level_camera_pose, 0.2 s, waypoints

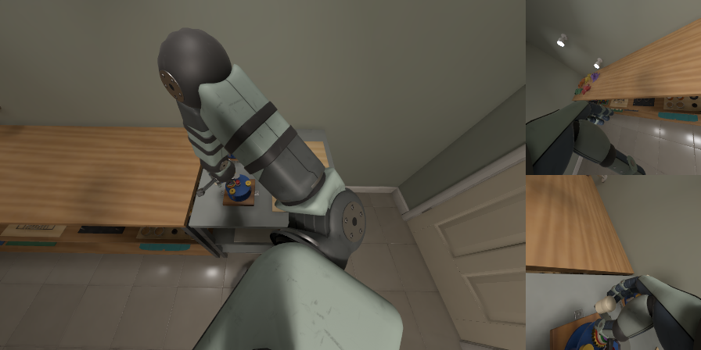R -177 578 372, -1 100 1, -56 -1 83, 37, tips 13 17 104, 21 67 106, 5 67 106, -8 34 56. L -531 312 -30, 0 100 0, 81 0 -59, 81, tips 13 10 103, 18 -89 104, 3 -89 105, -11 -90 102. Base. Head -54 55. Camera 733, 0 82 57, 100 0 0
R456644343499600501444499583037t500500500i500500500m500500500r500500500 L367578242500600500581500441081t500500500i500500500m500500500r500500500 B500500500 E500500

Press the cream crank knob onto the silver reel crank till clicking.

R456645342500600500446500584021i498484497m500485496r499500500 E503499
